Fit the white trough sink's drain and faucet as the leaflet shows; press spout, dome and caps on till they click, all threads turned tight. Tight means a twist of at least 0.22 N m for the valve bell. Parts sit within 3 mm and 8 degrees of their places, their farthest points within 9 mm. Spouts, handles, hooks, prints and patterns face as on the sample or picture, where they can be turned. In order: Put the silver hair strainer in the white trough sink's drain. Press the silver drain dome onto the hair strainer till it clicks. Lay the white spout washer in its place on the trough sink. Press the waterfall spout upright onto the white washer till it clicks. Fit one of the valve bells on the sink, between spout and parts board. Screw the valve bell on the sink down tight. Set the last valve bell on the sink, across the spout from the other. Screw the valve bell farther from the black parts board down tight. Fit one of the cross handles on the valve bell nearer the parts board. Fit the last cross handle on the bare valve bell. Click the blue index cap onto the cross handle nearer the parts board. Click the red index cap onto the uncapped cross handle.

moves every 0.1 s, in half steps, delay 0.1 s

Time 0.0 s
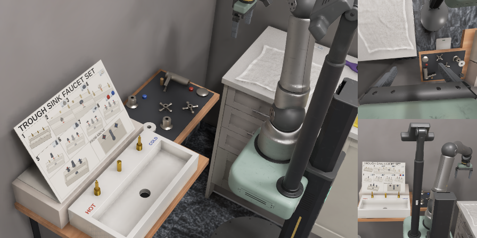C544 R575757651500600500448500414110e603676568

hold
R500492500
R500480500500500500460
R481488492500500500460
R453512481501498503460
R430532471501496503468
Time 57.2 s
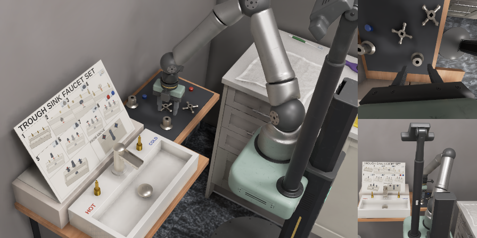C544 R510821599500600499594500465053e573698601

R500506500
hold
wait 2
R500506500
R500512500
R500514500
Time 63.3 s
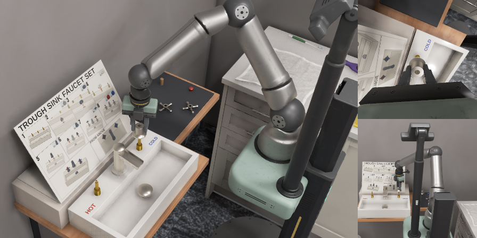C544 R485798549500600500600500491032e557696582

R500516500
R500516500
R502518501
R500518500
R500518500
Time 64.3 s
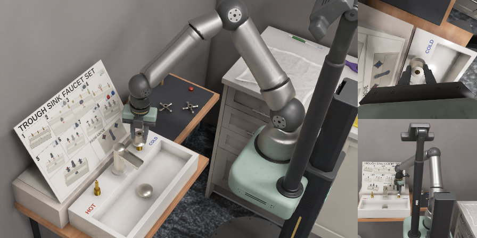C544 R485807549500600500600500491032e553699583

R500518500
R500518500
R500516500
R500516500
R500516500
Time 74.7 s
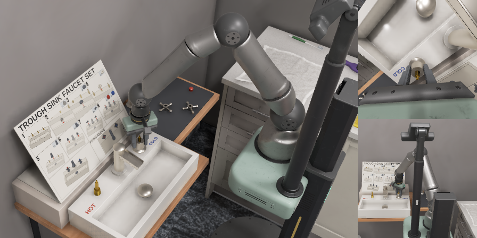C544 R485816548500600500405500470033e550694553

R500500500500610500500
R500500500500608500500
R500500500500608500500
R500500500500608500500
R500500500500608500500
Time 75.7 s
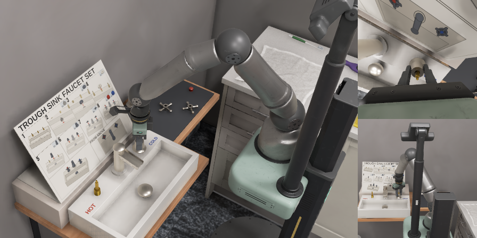C544 R485816549500600500496500600033e550695535

R501500498500500500500
hold
R501500498500498500512
R501500498500490500500
R500500500500476500500
R501500503500442500500
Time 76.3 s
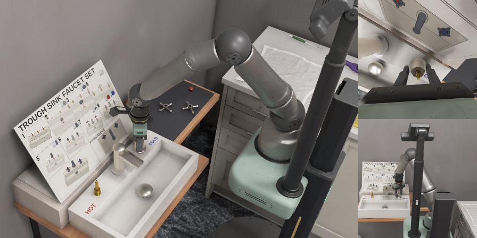C544 R485816548500600500490500600045e550695535

R500500500500410500500
R500500500500396500500
R500500500500392500500
R500500500500392500500
R500500500498394499500
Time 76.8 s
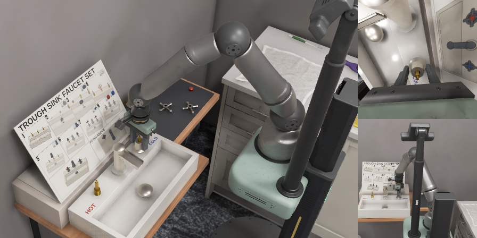C544 R485816549500600500417500556045e550694542

R500500500498394499500
R499500502500392500500
R500500500500392500500
R500500500500394500500
R500500500500394500500
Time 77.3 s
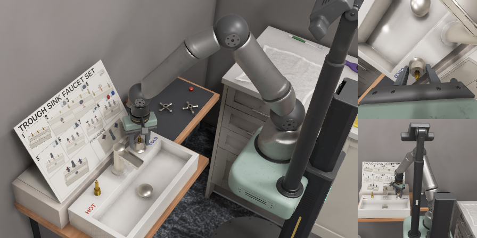C544 R485816549500600500409500459045e550694551

R500500500498392499500
R500500500498392499500
R500500500500394500500
R501500498500394500500
R500500500500392500500
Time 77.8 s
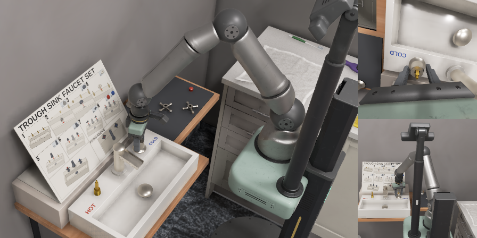C544 R485816548500600500488500401045e550695560

R501500503500392500500
R500500500500394500500
R500500500498394499500e498514544
R500500500498394499500
R500502500500394500500
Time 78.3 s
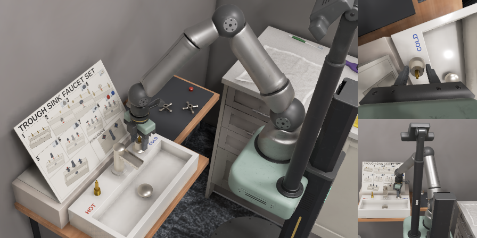C544 R485816549501600500578499438045e549697570

R501500498499392502500
R500500500500392500500
R499500502500394500500
R500502500500394500500
R500500500500392500500e498526547
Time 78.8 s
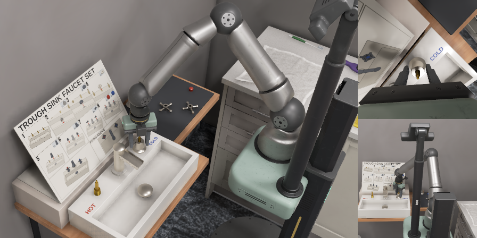C544 R485816548500600500594500534045e549702581

R500500500500392500500
R500500500498394499500
R501500498498394499500
R500500500499400502500
R500500500499438502500
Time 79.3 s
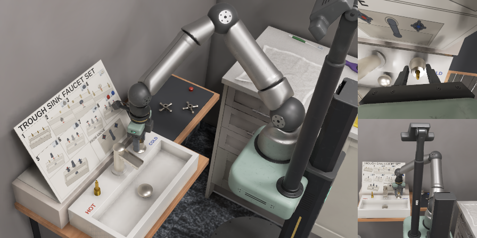C544 R485816549500600500521500598045e548709592

R500500500500478500500
hold
hold
R500502500500548500460
R500502500500594500460
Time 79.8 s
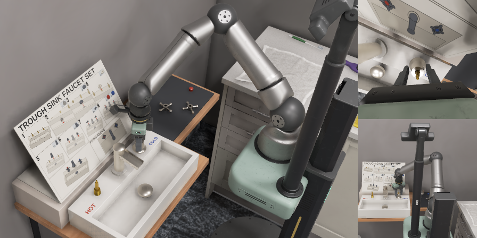C544 R485816549500600500507500600045e548711595

R500500500500608500460
R500500500500608500500
R500500500500608500500
R500500500501610498500
R498498499500610500490e501480465
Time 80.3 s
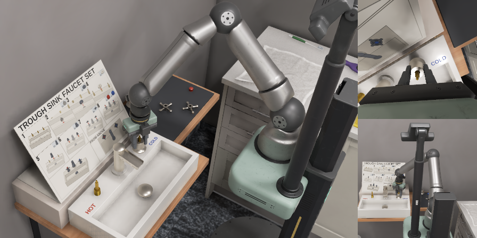C544 R485816549500600500589500546033e549704585

R500498500500608500490
R500498500501608498490
R500498500501610498500
R498498499501608498500
R500498500501608498500
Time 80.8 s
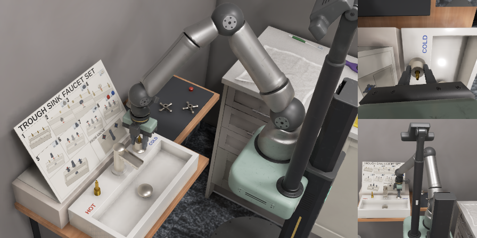C544 R485816549500600500585500447033e549699574

R500498500500610500500
R500498500500610500500
R498498499501608498500
R498498499501608498500
R498498499500608500500
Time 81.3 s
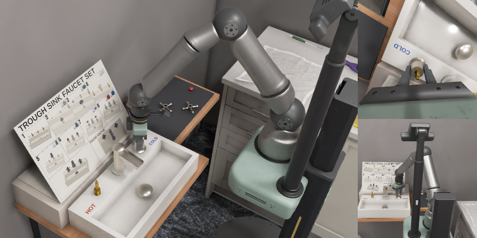C544 R485816549501600500497500400033e549696563

R500498500500608500500
R500498500500608500500
R498498499500610500500
R498498499501610498500
R498498499501608498500
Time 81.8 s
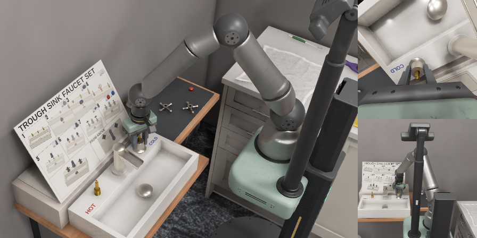C544 R485816549500600499412500452033e550694553

R500498500501608498500e500500471
R500498500501608498500
R500498500501610498500
R498498499501610498500
R498498499501608498500
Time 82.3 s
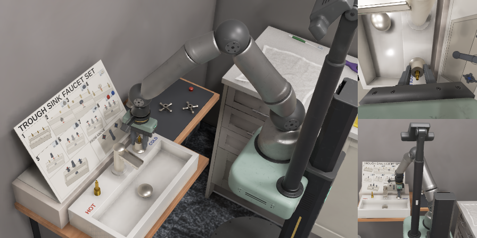C544 R485816549500600500414500551033e550694544

R498498499500608500500
R498498499500610500500
R500498500500602500500
R498498499500562500500
hold
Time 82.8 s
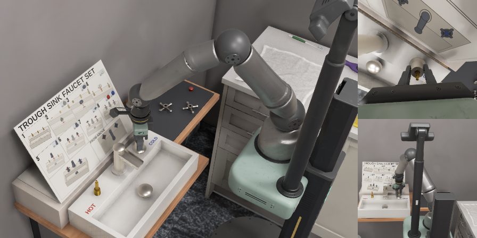C544 R485817549500600500493500600033e550696534

R498498499500502500500
hold
R500500500500500500500
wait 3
R500500500500498500512
hold
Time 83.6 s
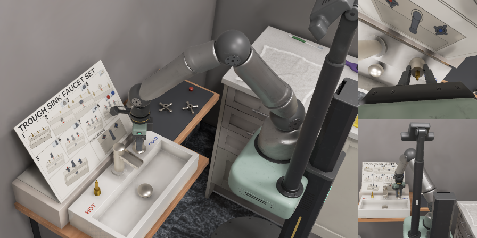C544 R485817549500600500497500600033e550696533

hold
hold
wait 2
R500500500500454500500
R500498500500408500500
R500498500500392500500
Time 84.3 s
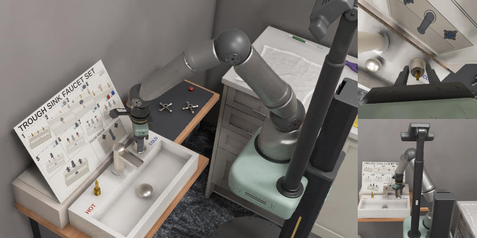C544 R485816549500600500473500596045e550696535

R500500500500392500500
R500500500500392500500
R500500500500392500500
R498500499498390499500
R500500500498390499500
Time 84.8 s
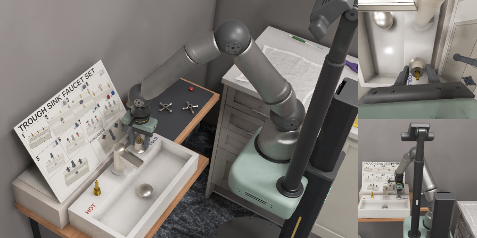C544 R485816548500600500403500526045e550694544

R502500501500392500500
R500500500500392500500
R500500500500392500500
R500500500500390500500
R500500500498390499500
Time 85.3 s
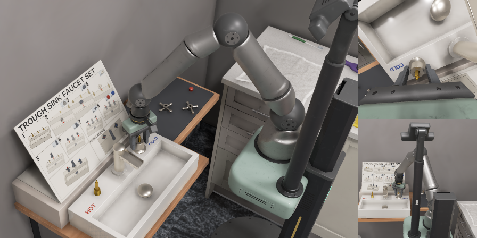C544 R485816549500600500428500430045e550694553

R500500500498392499500
R500500500500392500500
R500500500500392500500e499508542
R500502500500392500500
R499500502500392500500
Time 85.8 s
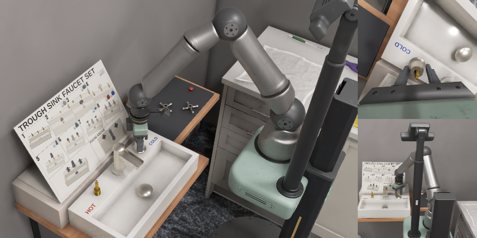C544 R485816549500600500524500403045e549696563

R501500498500392500500
R500500500498392499500
R500500500498390499500
R500500500499390502500
R502502501500392500500
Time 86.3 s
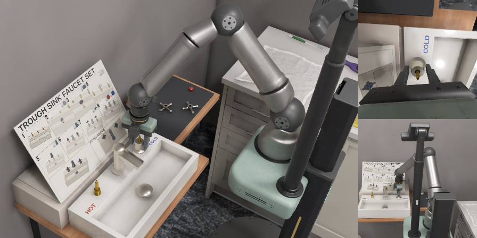C544 R485816549500600500596500471045e549699574

R500500500500392500500
R498500499500392500500
R500500500500392500500
R500500500500390500500e497528548
R500500500497390501500
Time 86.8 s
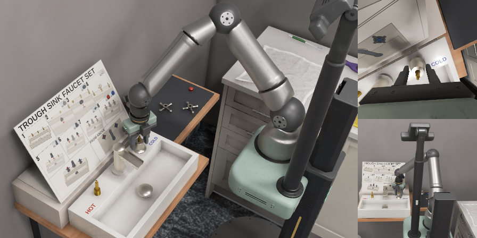C544 R485816548500600500574499568045e548704584

R500500500498392499500
R500500500500400500500
R500500500500438500500
R502502501500478500500
hold
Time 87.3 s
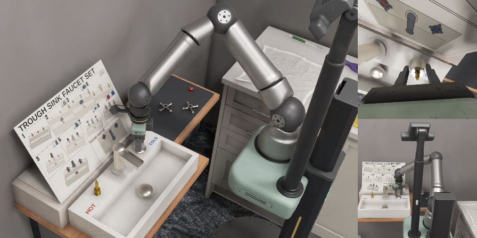C544 R485816549501600500503500600045e547711595

R500500500
R500500500500508500460
R500500500500546500460
R500500500500588500467
R501500498500606500500
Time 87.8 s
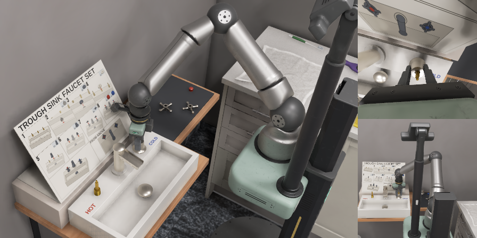C544 R485816549500600500526500597033e548710593

R501500498500608500500
R501500498500610500500
R501500498500606500500
R498500499500580500500
R499500502500552500500
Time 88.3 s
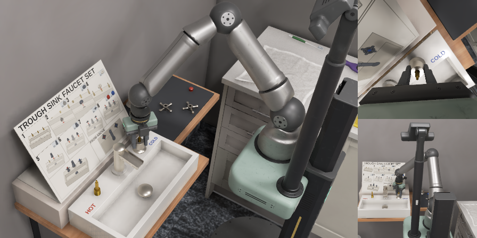C544 R485816548500600500595500531033e549702582

R500500500500498500500
hold
hold
hold
hold
R500500500500522500500
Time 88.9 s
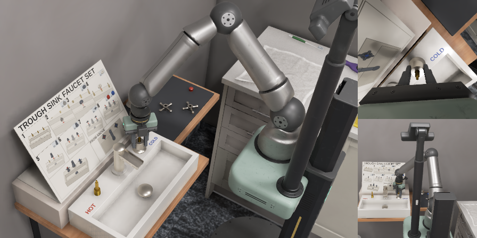C544 R485816548500600499596500528032e549702581

R500500500500546500500
R500500500500558500500
R499500502500558500500
R500500500500550500500
R500500500501540498500
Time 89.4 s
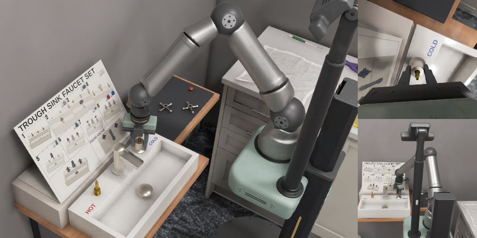C544 R485817548500600499599500487033e549700577

R500500500501522498500
R502500501500510500500
hold
hold
R502500501500504500518
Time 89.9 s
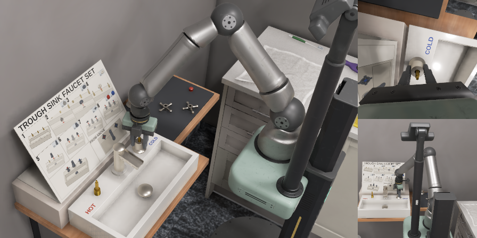C544 R485817548500600500597500475032e549699575

hold
hold
hold
hold
hold
R500486500
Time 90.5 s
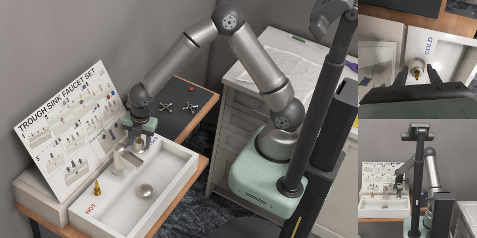C544 R486817549500600500596500473050e549699575

R500470500
R499444502500502500500
R497424508500504500503
R495420533501516503500
R493432562500532507500
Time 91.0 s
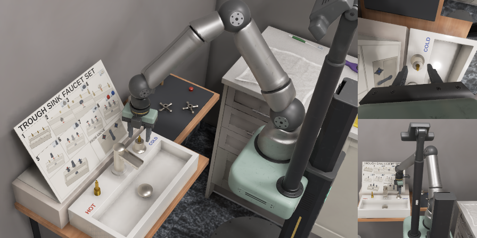C544 R485805549500600500596500472053e555694574

R488456585499544509500
R484478597498550511500
R485496604498554511500
R487506604497554512500
R485520600497554512500
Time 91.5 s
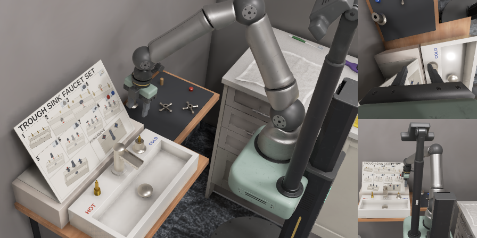C544 R482795572491600500576507436053e564689577

R485532600495552511500
R486540598494550513500
R487540597494548513500
R487540594492548512500
R485542593492548512500
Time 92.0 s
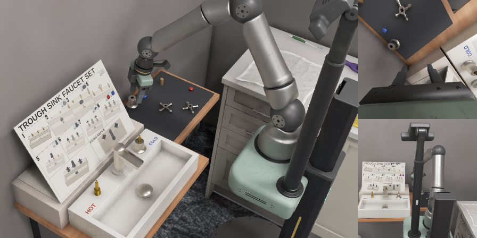C544 R478803599480598502536509407053e563694585

R486544596491548513500
R486544591490546512500
R490550574491538511500
R494554553495528508500
R496546528497514505500
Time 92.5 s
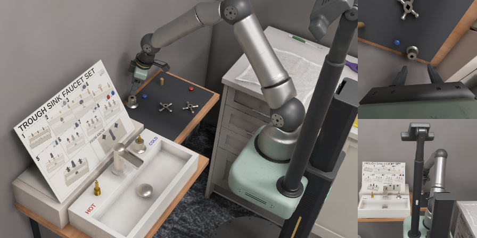C544 R474816624471596504493502400053e558703597

R498534511499506502500
R499516502
hold
hold
hold
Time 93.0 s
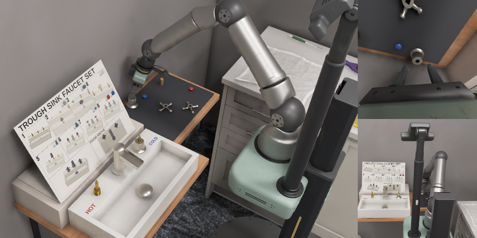C544 R474823628470595504485500401053e555708600

hold
R500506500
R500512500
R498516499500498500500
R498516499
R497516501
R497518501
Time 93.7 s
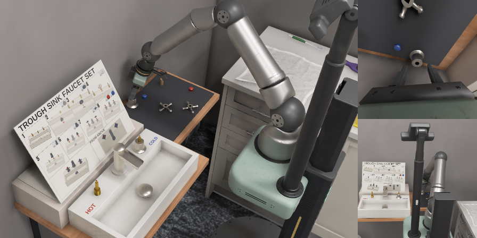C544 R473826628470595504486500401053e554710601

R500518500
R500518500
R500516500
R500518500
R500518500
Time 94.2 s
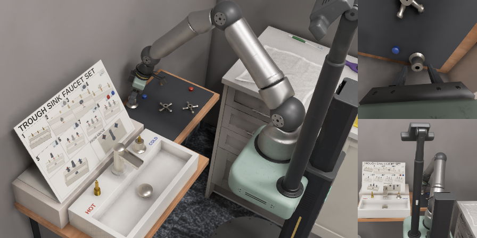C544 R473831627470595504486500401053e552712602

R500518500
R499514502
R499512502
hold
hold
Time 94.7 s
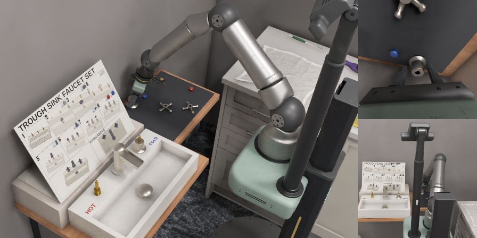C544 R473835628470595504486500401053e550715603

R501500498500500500460
R501500498500500500460
R500500500500500500460
R500500500500500500490
R500500500500500500490
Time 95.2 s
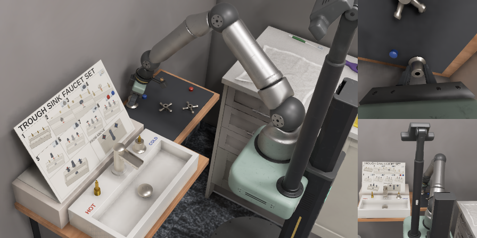C544 R473836628470595504486500401033e550715603

R500500500500500500490
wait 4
R500486500
R501468498500498500500
R504442483500494500500
R508426465501488498500
R513428439503478495500
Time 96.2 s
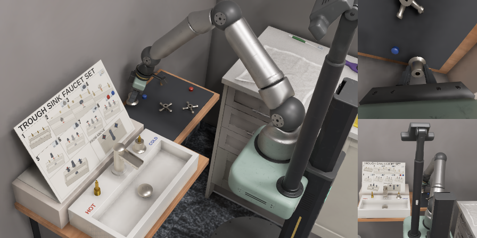C544 R473829626469595504488500401033e553711601

R516436420503470492500
R517442408503466492500
R515442407502464494500e531460467
R515444407502464494500e531464470
R514444409502464494500
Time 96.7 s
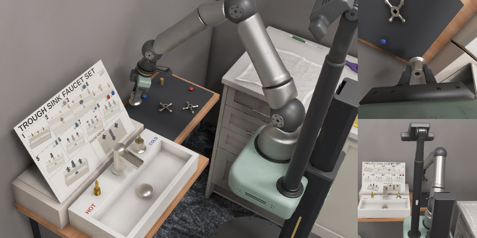C544 R478811605474597499516503401033e561697591

R509442406502464494500
R506442406499464494500
R502442408499464494500
R500444409501464496500
R495448409499464497500
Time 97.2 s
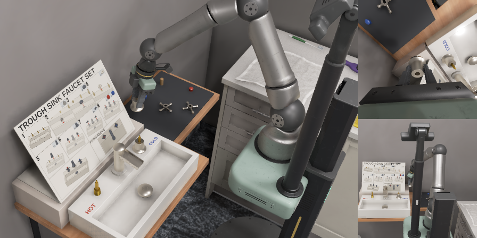C544 R480795579481598492548502412033e568689582

R492452409498464496500
R488460411497464498500
R484468411497464498500
R481474411497464498500
R478482412496464499500
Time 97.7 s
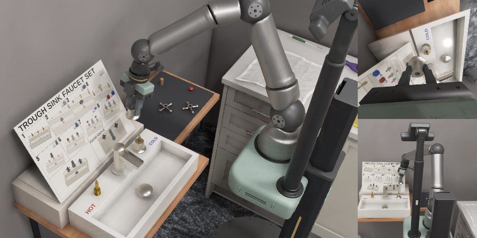C544 R478783554488598485575500434033e566688576

R476488413497464501500
R473494413497464501500
R468500413494464501500
R466502413494464501500
R462508416494464501500
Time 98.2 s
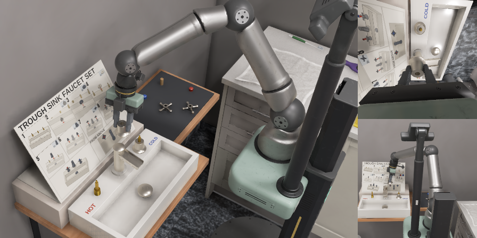C544 R471780530494598479593498464033e554694573

R460514414493464503500
R459518416492464505500
R459520416493466503500
R459528423493468503500
R464538434493472503500
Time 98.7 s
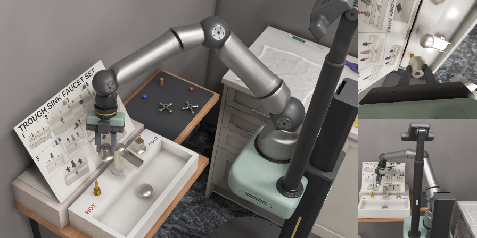C544 R460784507501596473600498498033e537708566

R477544459495482504500
R490548482e477532499
R498536496
R500524500
hold
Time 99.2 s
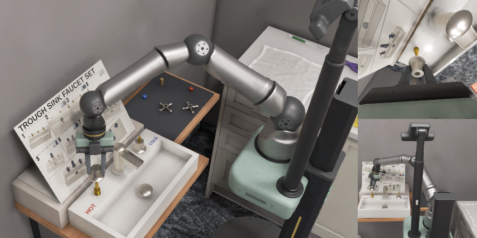C544 R455795497503595470599500512033e527720562

hold
R500500500
hold
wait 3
R497504501498498499500
R497510501499498497500
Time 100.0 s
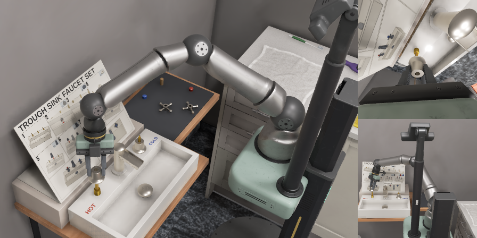C544 R455797497503595470599500512033e527720562

R499514502
R500516500
R500518500
R501518498
R501518498
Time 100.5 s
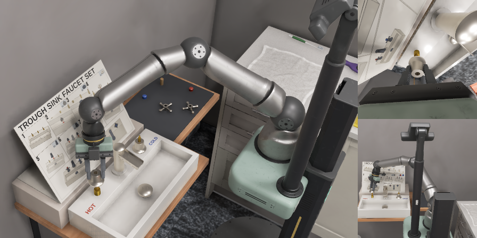C544 R454801497505595470599499513033e526723562

R500518500
R499518502
R499516502
R500516500
R500518500
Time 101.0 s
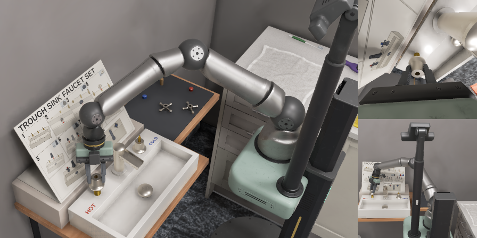C544 R454806497505595469599499513033e525725562

R500518500
R500518500
R501518498
R500518500
R500516500
